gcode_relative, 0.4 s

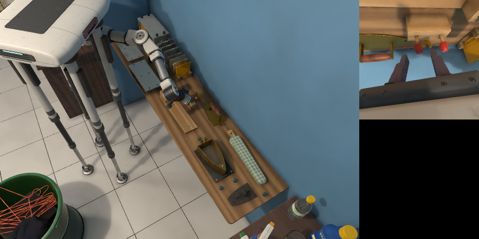R 80 -656 118, 60 -30 -74, 46 89 1, 46. Base. Camera -892 -850 1272, 57 15 -81, 25 -97 0

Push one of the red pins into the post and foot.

G91 G1 X9.0 Y-4.7 Z-11.9 A0.0 B0.0 C0.0 S37.8
